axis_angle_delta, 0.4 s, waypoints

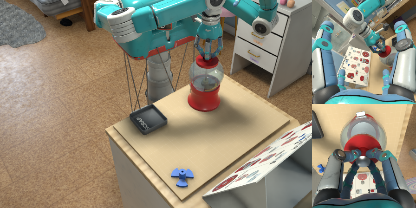R 461 -72 236, 2 0 -100, 72 70 1, 20, tips 0 -16 123, 14 0 123, 0 17 123, -19 0 123. L 375 119 409, 35 -93 -7, -94 -35 0, 126, tips 0 73 123, 73 0 123, 0 -73 123, -73 0 123. Camera 1170 -707 863, -64 37 -68, 53 85 -4

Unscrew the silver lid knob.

right position: -0.1 -0.2 0.0; rotation: -0.08 0.25 -0.96 0.3; gripper: 1.2; thumb: 0.0 -0.1 0.0; index: 0.1 0.0 0.0; middle: 0.0 0.1 0.0; ring: -0.1 0.0 0.0
left position: 0.0 -0.1 0.0
